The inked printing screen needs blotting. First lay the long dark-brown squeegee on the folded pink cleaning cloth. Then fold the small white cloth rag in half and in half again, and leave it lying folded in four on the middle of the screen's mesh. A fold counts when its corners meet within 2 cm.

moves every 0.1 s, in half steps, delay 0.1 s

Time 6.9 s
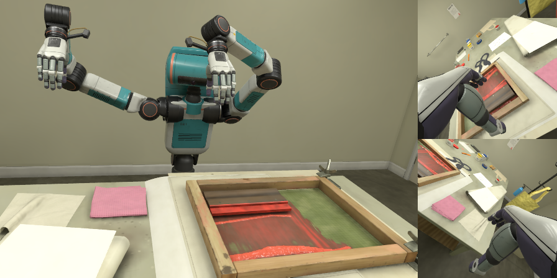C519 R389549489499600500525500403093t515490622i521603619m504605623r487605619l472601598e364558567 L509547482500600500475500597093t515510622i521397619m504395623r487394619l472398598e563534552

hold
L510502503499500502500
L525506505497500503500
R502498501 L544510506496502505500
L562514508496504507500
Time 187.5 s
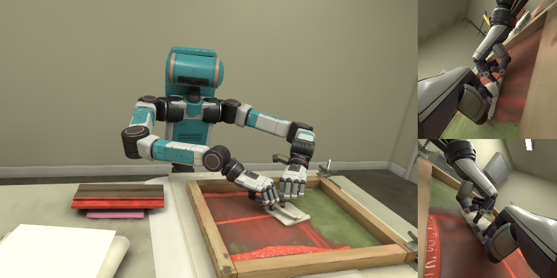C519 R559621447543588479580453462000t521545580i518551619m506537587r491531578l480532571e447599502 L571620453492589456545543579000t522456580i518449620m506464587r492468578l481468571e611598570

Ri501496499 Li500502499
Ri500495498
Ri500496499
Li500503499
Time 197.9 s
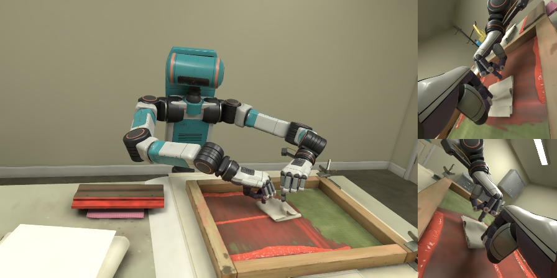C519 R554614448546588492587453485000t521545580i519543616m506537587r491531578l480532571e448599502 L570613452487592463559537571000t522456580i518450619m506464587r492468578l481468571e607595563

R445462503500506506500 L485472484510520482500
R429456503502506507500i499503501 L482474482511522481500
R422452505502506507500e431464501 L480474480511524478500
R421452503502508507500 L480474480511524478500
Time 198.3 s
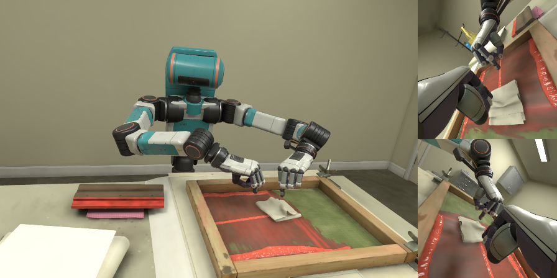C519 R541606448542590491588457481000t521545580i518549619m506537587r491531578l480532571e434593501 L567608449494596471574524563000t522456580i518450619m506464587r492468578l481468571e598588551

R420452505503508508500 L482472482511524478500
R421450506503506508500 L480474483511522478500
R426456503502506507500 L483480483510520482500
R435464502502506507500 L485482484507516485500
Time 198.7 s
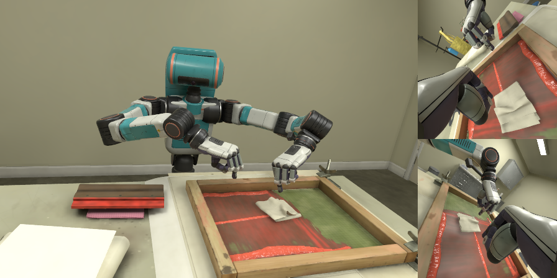C519 R524596449536593490589462475000t521545580i518549619m506537587r491531578l480532571e422587503 L564602445505598479586506550000t522456580i518450619m506464587r492468578l481468571e582579540

R451470502500504506500 L491488492503510490500
R466480503500502503500
R485490503
hold
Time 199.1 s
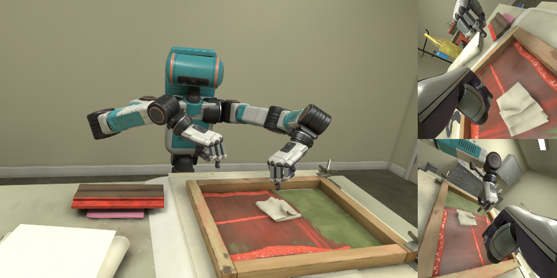C519 R514590450533594489589465472000t521545580i518549619m506537587r491531578l480532571e417585505 L562601444510598481590500544000t522456580i518450619m506464587r492468578l481468571e577576537

hold
R504498501e503492500
hold
hold
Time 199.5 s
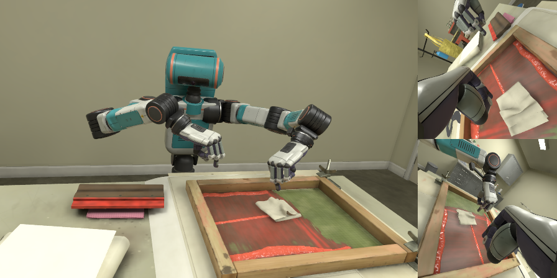C519 R514590449533594490589465472000t521545580i518550619m506537587r491531578l480532571e417584505 L562601444510598481590500545000t522456580i518450619m506464587r492468578l481468571e577576537

R499502502 L500500500
hold
R499498502 Lt499499502i499497501
Lt498503515i498484503
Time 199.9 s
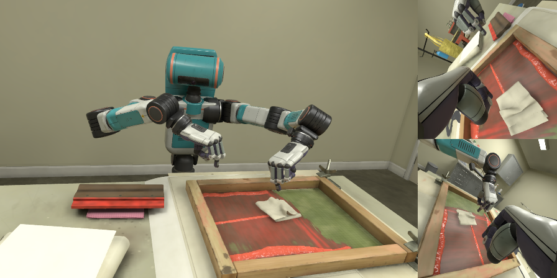C519 R514590450533594490590465472000t521545580i518550619m506537587r491531578l480532571e417584505 L562601444510598481589500545000t522456580i518450619m506464587r492468578l481468571e577576537

Lt496520535i497470504
Lt495542538i499455499l501500500
Lt495551525
Ll501500500
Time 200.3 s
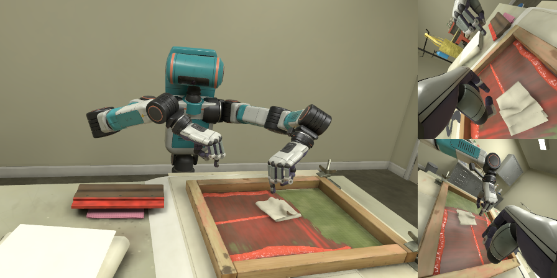C519 R514590449533594490590465472000t521545580i518550619m506537587r491531578l480532571e417584505 L562601444510598481589500545029t517482619i515413622m506463587r492468578l481468571e577576537

Li500490497l501500500
hold
Lt500502500
L502504501t500496500i499505501
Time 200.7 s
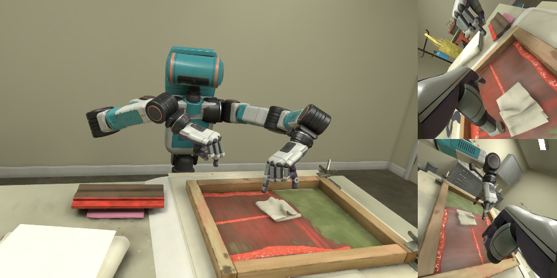C519 R514590450533594489589465472000t521545580i518550619m506537587r491531578l480532571e416584505 L562601444510598481590500544064t515509622i516398619m506463587r492468578l481468571e577576537

L496508505t500492500i499509502
L495514506501500498500t500489500i500509502
L492516506501502498500t500489500
L490514505t500489500i500503501
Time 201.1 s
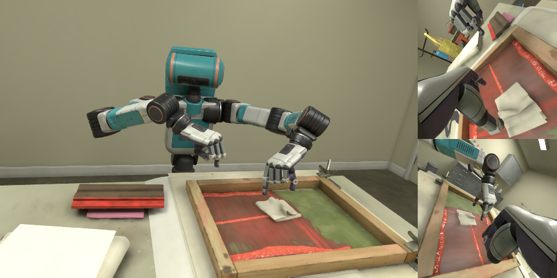C519 R514590449533594490590465472000t521545580i518550619m506537587r491531578l480532571e417584505 L561603445510598482590499545050t515500622i515406621m506463587r492468578l481468571e579578538

L489514504501502498500t500489500i500504501
L490516505t500491500i500507502
L490516505t500493500
L492516506t500495500i500508501
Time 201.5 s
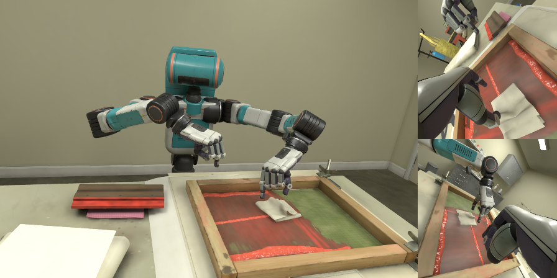C519 R514590449533594490590465472000t521545580i518550619m506537587r491531578l480532571e417584505 L559607445511598482590498543035t515488622i515412622m506463587r492468578l481468571e581580539

L490516505500502497500t500496500i500509500e509506505
L490516505t500496500i500511500e509504505
L493514505t500496500e509502502
L496514505t500495500i499505500e506508500
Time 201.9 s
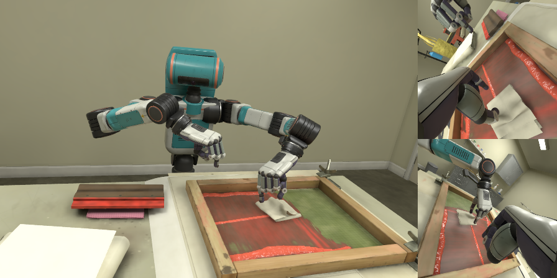C519 R514590449533594490590465472000t521545580i518550619m506537587r491531578l480532571e417584505 L557611446512598482590496543024t515483622i515423623m506464587r492468578l481468571e583582540

L496514502500500500500t500495500i499504500e503508500
L496514502t500504500i500499500
L499512502t501498499i501507500m500501499r500501499l501500499
L500512503t500499500i500501500m500500499r500501500l501500500
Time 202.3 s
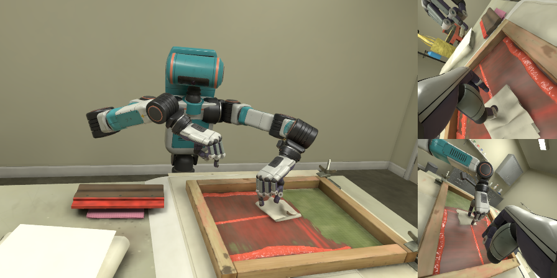C519 R514590449533594490590465472000t521545580i518550619m506537587r491531578l480532571e417584505 L557614447512598482590496543020t515481622i515426623m506464587r492468578l481468571e584584540

L499514502t500496500i500502500
L498512499i500498500m500500501
Li500499500m500500501
hold
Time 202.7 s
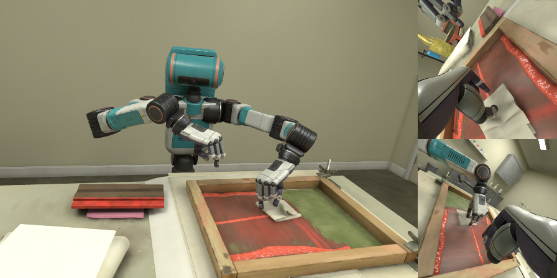C519 R514590449533594490590465472000t521545580i518550619m506537587r491531578l480532571e417584505 L557617447512598482590496543016t515477622i515429623m506464587r492469578l482468570e584585540

L499498502
hold
L502504501
L503512503499500504500
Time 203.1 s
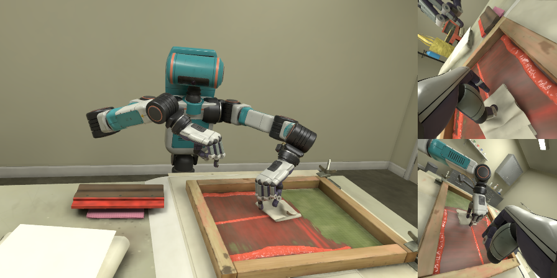C519 R514590449533594490589465472000t521545580i518550619m506537587r491531578l480532571e417584505 L557617447512598482590496543016t515477622i515428623m506464587r492469578l482468570e584585540

L502518501498500506500
L503518500
L500514500
hold
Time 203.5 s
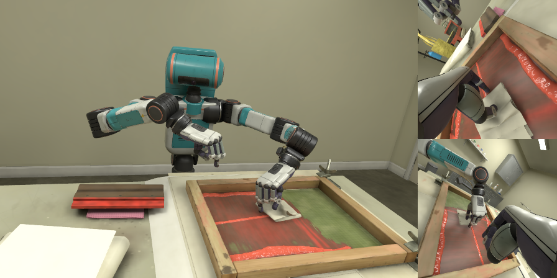C519 R514590450533594489590465472000t521545580i518550619m506537587r491531578l480532571e417584505 L557619447510598481590499543015t514476622i515428623m506464587r492469578l482468570e585587541

L501510498
L500508500t502500501
L500506500
Lt503501501
Lt502498500i500502500
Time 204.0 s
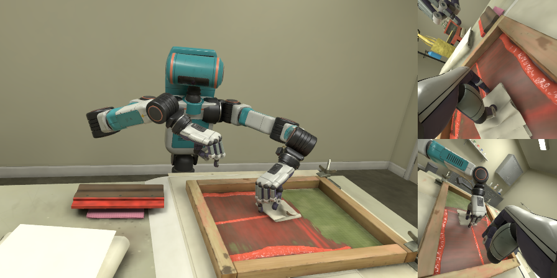C519 R514590450533594490590465472000t521545580i518550619m506537587r491531578l480532571e417584505 L557619447510598481590499543015t514476622i515428623m506464587r492469578l482468570e585587541

L502506501t501496499i500504499m500500499r500500499
L504506501t501499500i499500500
L506506502t501497500i500502500
L505506504t501498501
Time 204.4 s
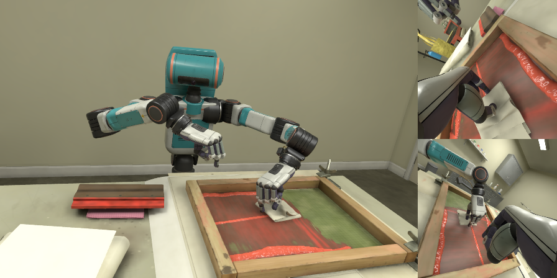C519 R514590449533594490589465472000t521545580i518550619m506537587r491531578l480532571e416584505 L558619447510598481590499543011t514473621i515430623m506464586r492469578l482468570e586587541

L505506504t501498501i500504500m500500501
R501500498 L506504502t502497501i500504500
R503500500 L509506502t502497501i500504500
L507506504t502497501i501504500
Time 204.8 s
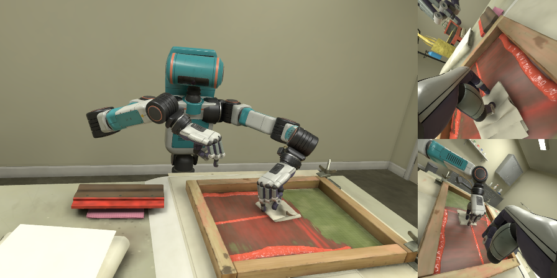C519 R514590450533594490590465472000t521545580i518550619m506537587r491531578l480532571e417584505 L558619447510598481590499543004t514469621i515435623m506464587r492469578l482468570e586587542

L507506504t501497500i500505499
L506506502t501497500i501505499
L506506502t501498501
R498500499 L502506501t501499501i500498500
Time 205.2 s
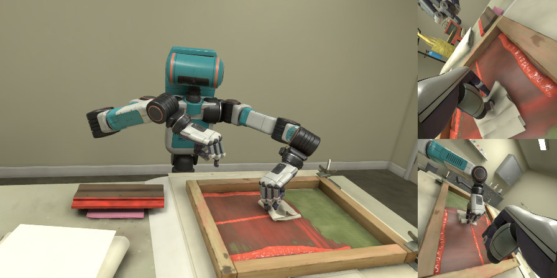C519 R514590450533594490590465472000t521545580i518550619m506537587r491531578l480532571e417584505 L560619448510598481590499543000t514463621i516440622m506464587r492469578l482468570e587588542

Lt501499501i499496501
Lt501498501
Lt501497501
Lt501497501i500502500
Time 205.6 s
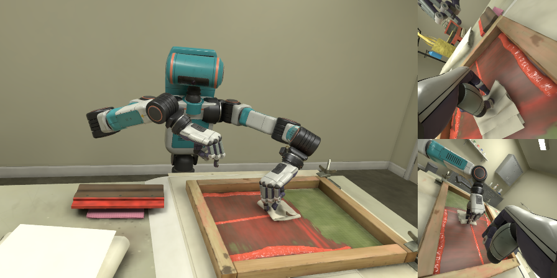C519 R514590450533594490590465472000t521545580i518550619m506537587r491531578l480532571e417584505 L560619448510598481590499543000t514461622i515436622m506463587r492469578l482468570e587588542

L500508500t501496500i501504499
Lt501495500i501505499
hold
Lt501495500i499497501m500501499
Lt501494499
Lt501493499
